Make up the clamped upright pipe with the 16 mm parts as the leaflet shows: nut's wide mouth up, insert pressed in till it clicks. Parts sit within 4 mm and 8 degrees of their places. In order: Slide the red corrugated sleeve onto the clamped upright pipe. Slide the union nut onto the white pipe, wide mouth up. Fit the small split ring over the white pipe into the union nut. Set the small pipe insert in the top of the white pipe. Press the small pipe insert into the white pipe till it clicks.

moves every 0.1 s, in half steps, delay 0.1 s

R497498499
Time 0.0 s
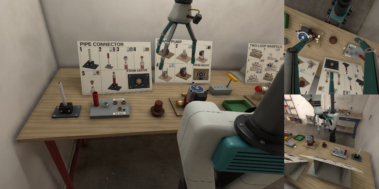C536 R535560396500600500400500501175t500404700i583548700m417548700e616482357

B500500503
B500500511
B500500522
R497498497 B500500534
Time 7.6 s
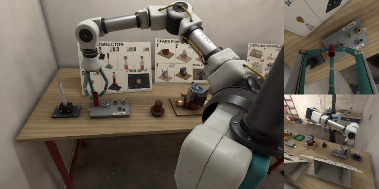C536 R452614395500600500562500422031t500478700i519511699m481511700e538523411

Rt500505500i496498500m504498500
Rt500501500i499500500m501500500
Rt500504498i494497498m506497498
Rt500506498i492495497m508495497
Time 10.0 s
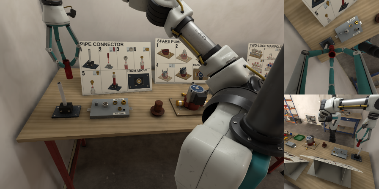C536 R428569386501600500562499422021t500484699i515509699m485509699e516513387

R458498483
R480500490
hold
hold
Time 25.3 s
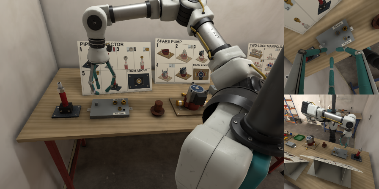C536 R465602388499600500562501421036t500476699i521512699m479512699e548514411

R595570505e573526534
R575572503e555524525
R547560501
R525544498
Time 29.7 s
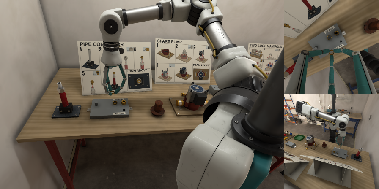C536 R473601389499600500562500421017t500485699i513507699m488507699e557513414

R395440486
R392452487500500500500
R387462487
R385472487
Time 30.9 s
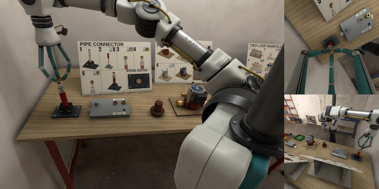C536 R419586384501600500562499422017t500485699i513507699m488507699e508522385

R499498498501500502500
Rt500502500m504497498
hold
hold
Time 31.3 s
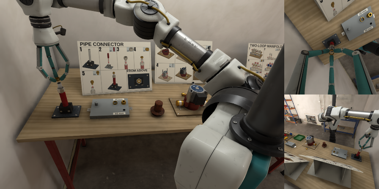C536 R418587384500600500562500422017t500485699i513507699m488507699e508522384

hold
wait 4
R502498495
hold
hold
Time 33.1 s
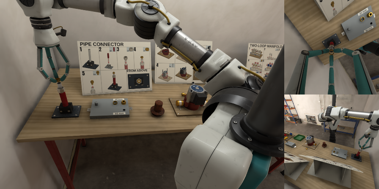C536 R419588384500600500562500422017t500484699i513507699m488506699e508523385

R501524497
R501528497t500503499m503499499
R501526497
R501522497
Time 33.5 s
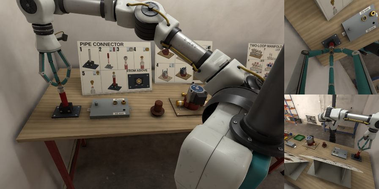C536 R419593384500600500562500422017t500484699i513507699m488506699e509524386

R501512496
hold
hold
hold
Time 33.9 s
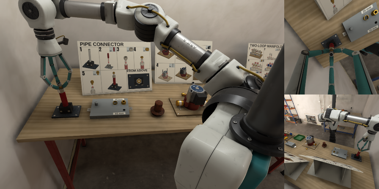C536 R419596384500600500562500421017t500484699i513507699m487507699e509525387

Rt500501500i498499500m502499500
R501496496t500501500i500500501m500500501
Rt500499500i501500500m499500500
R501492497t500498500i501501500m499501500
R501482497t500497500i502501499m498501499
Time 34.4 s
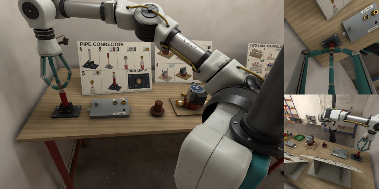C536 R419596384500600500562500422019t500484699i514507700m487507700e509525387

R504470499500502500500t500497500i503502500m497502500
R518456502499506498500t500492500i508505500m492505500e505480496
R537450510501512496500m492505500e521466505
R569460522500522494500i506503500m494504500e547460532
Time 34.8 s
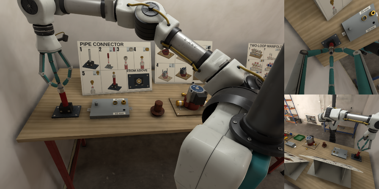C536 R419592384500600500561499421028t500479699i517510699m483509699e509523387

R597478534499532490500t500498500
R616496542500540487500i501501500
R621504544501546485500
R620508541502548482500
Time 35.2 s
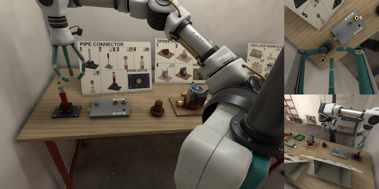C536 R435587390505600499546497411040t500474699i523513699m477513699e521516395

R618510541502552482500
R618514541504554482500
R618514541506556481500
R618516541507556478500e569488529
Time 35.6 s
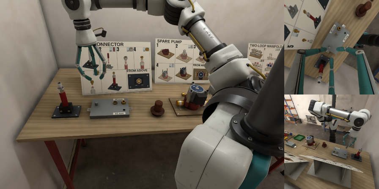C536 R457589398515599498515495401040t500473699i523513699m477513699e536512404

R618518539509558478500
R616518540511558477500
R618520539513560476500e567514534
R618522541515560476500e568522536
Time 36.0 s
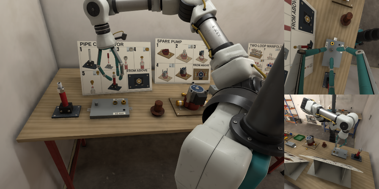C536 R479592406526596496479501402040t500473699i523513699m477513699e550509409

R618524541517560475500
R616524542519558476500e567524529
R616524540521558476500e569524527
R616526540523556475500
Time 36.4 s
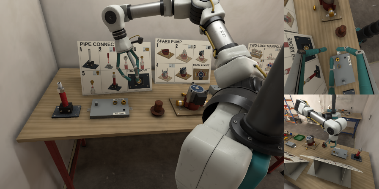C536 R502597414537592493446516418040t500473699i523513699m477513699e563512415

R616526540523554475500
R615528538525552474500e567532521
R617530537526550476500
R617534537527548476500
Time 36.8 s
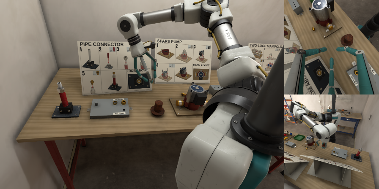C536 R523601422548587491425535444040t500473699i523513699m477513699e575516419

R615534538527546476500
R614536536526544478500e567534510
R614538536526540478500e574548512
R616544536525536481500e571548509
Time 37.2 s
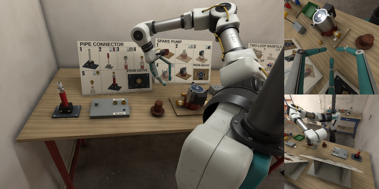C536 R545608429557581489419554475040t500473699i523513699m477513699e587521421

R611548533525534481500e568548506
R598552527522528484500e563554505
R583552520519522487500e555562506
R559544511512512492500e542554504
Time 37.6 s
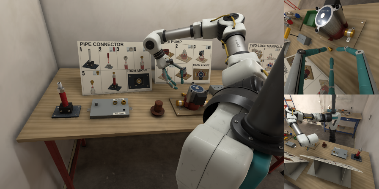C536 R565616436564576488423564501040t500473699i523513699m477513699e600530422

R534532505e524534502
R515516499e513522502
R503504497500500500500e501510502
hold
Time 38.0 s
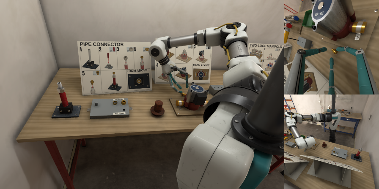C536 R574623438566574488426567509040t500473699i523513699m477513699e606537423

hold
hold
hold
hold
hold
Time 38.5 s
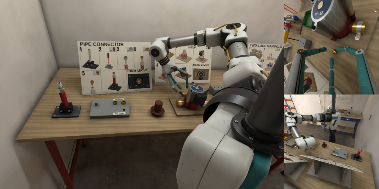C536 R574623438566574488426567508040t500473699i523513699m477513699e606537423

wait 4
R499496498
hold
hold
R506506498500502500500
R512518498497504499500t500505499i494496499m505497499
R518528498496506499500t500502500i498499500m501499500
R520534497496506501500i498499500m502499500
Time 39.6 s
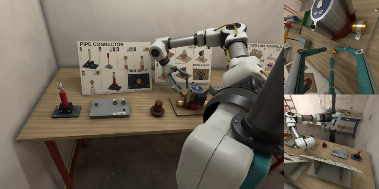C536 R574624438566574487426567509038t500474699i522513699m478513699e607538423

R518528496t500505499i494497499m506497499e515528501
R514520493t500501500i499499500m501500500e515530501
R508510493t500505499i494496499m505497499e511522500
R503504497500500500500t500498501i503502501m497501501
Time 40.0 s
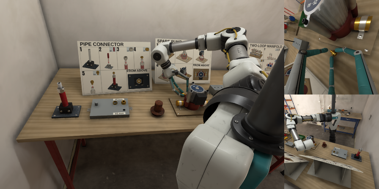C536 R578630438565574484426567510027t500479699i516510699m483510698e609542423

Rm498501501
Rt500500501i502501501
Rt500504500
Rt500505500i500499500
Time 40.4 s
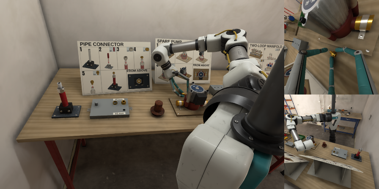C536 R578631438565574484426567510031t500478699i519511700m481511699e610543423

Rt500505500
Rt500501500i497499500m502499500
Rt500504499i491495498m508496498
Rt500502500i496498500m504498500
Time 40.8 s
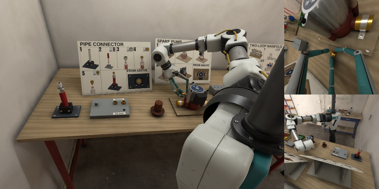C536 R578631438565574484426567510027t500484699i518510700m481511699e610543423

Ri500500501m499500500
Rt500502500i496499499m504498499
Rt500503498i493497497m507497498
Rt500505498i491496497m508496498
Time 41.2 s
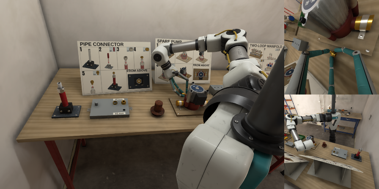C536 R578631438565574484426567510021t500486699i515508700m483509699e610543423

hold
Rt500502500
hold
hold
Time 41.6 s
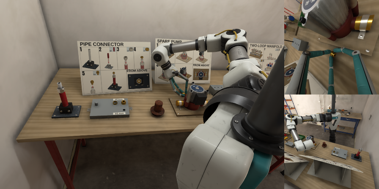C536 R578631438565574484426567510015t500491697i514506699m483507699e610543423

hold
R501482496
R499464496
R492432494496498506500
R480408490491498510500e509468490
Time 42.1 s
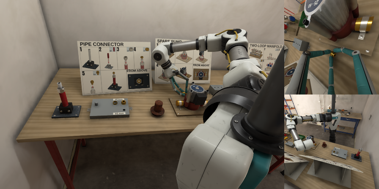C536 R578629437565574484426567510015t500491698i514506699m483507699e610543423

R461394484486496515500e499452490
R441394478483494519500e480440492
R423402474482494521500e469446496
R414414471480494522500e461454499
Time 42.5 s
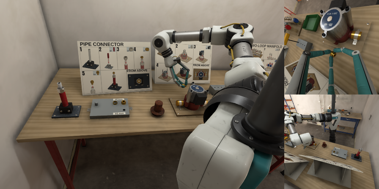C536 R571612435559578479420561503015t500491698i514506699m483507699e611535421

R406424467479494524500e458466502
R399432465480492526500
R396440464480492528500
R394448463479490531500
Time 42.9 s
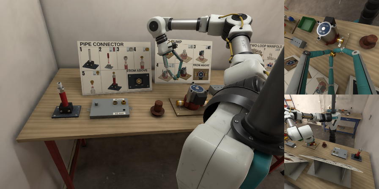C536 R554598430548583472412548493015t500491698i513506699m483507699e604528421

R392454464480490534500
R391458462481490536500
R391462460483490536500
R391466460483490536500e459496504
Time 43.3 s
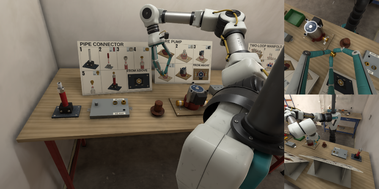C536 R534590423533587464406528482015t500491698i513506699m483507699e595525422

R387470461483488538500
R387474461484488539500
R386478459485490541500
R388482459487490541500
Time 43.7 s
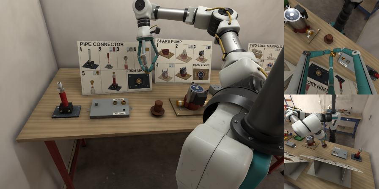C536 R512585416516588456404504473015t500491698i513506699m483507699e587525422

R389484461489490540500
R386486459491490541500
R386488459491490541500e460518506
R386492459493490541500e459516504
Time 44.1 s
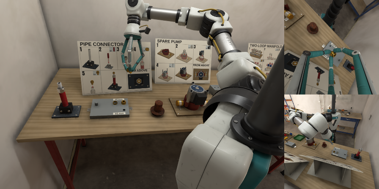C536 R490582408497586450408478467015t500491698i513506699m483507699e579527423

R386494459495492540500
R386498457497492539500
R386500457496492537500
R386502457498494537500
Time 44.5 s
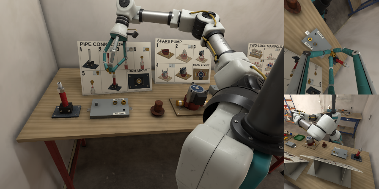C536 R468581401480582446419455463015t500491698i513506699m483507699e571530424

R384504458499494534500
R384506458499496534500
R384508458500496532500
R386512459500496530500
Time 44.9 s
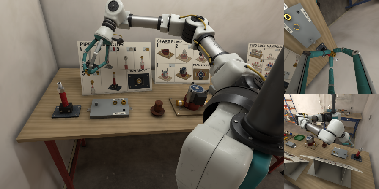C536 R446582394466575443432439460015t500491698i513505699m483507699e560535423

R396510462502496525500
R410512466501498521500
R433506473
R457504481
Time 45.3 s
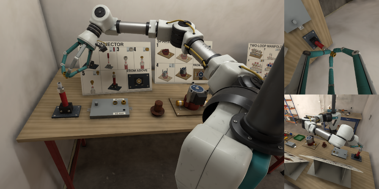C536 R426584387456569443443429458015t500491698i513505699m483507699e548541421

R479500488
R494500494501502502500
hold
R501498497
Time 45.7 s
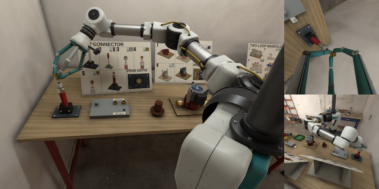C536 R420585385454568443445428458015t500491698i513505699m483507699e543542420

hold
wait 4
R501502497
R501506497
R501512497
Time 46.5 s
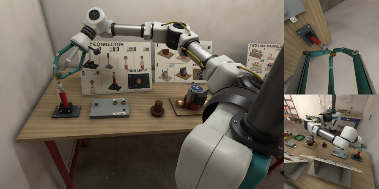C536 R420585385453568443445427459015t500491698i513505699m483507699e544542420

R499514498
R499514498
R501512497
R501510496
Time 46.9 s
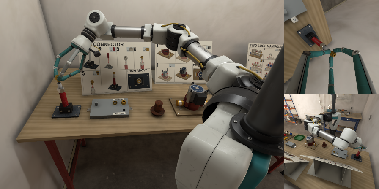C536 R420587385453568443445427459015t500491698i513505699m483507699e544544420

R501508496
hold
R501502497
R501500497
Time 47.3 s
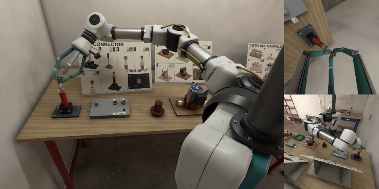C536 R420589385453568443445427459015t500491698i513505699m483507699e544545420

hold
hold
hold
hold
R501502496
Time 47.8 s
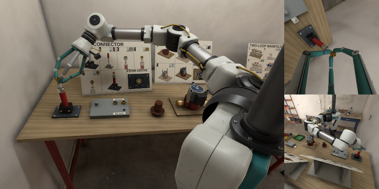C536 R420590385453568443445427459015t500491698i513505699m483507699e544545420

R499504496
R499506498t500497501i496500499m505500499
R499506498t500491501i502503500m501502500
Rt500487502i506506501m497504501
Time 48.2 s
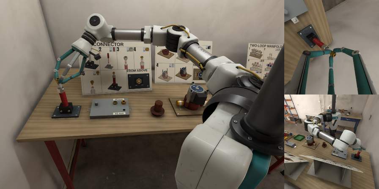C536 R420590385453568443445427459016t500490698i514506699m483507699e544545420

R501502496502500499500t500490501i506506500m497504500
R500498494507500495500i505504500m497503500
R497494492515498488500i502501500m499501500e477464483
R492490490524498479500
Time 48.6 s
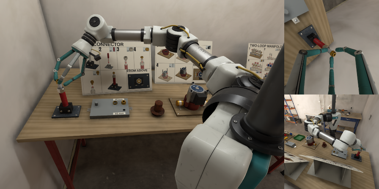C536 R420592385454569444445428458033t500478699i520512699m480511699e544545420

R491488486534500471500i499500500
R488488485541500466500
R488488485543500466500
R488488485543500466500
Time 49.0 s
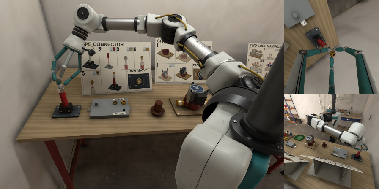C536 R420591385466584457435446446033t500477699i520512699m480512700e534532413

R489490487543500466500
R490490484545500465500
R490492484543500466500
R491490486535502473500
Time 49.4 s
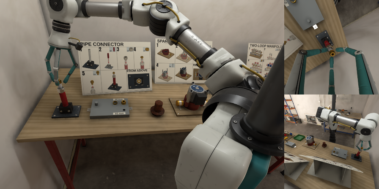C536 R419591385486597482427477435033t500477699i520512699m480512700e519522397

R494492489525502481500
R498494494515500488500
hold
hold
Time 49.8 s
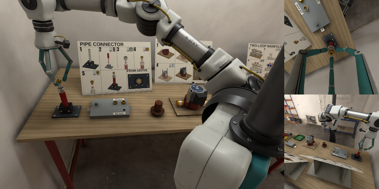C536 R418590384500600499425499434033t500477699i520512699m480512700e509520384

hold
hold
hold
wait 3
R501500496
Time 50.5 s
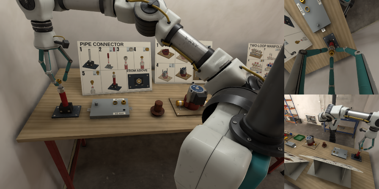C536 R419590384500600500425500433033t500477699i520512699m480512700e509520383

hold
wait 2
Rt500502500i498498500m502499500
Rt500505499i495496499m506496498
Rt500515495i482489493m519489493
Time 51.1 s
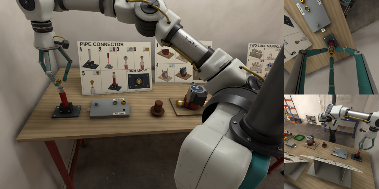C536 R419590384500600500425500433031t500478699i519511699m481511700e509520383

Rt500503499i497498499m504498499
Rt500497502i503502502m497502502
Rt500512496i484491494m516491494
Rt500531487i462479480m537479480
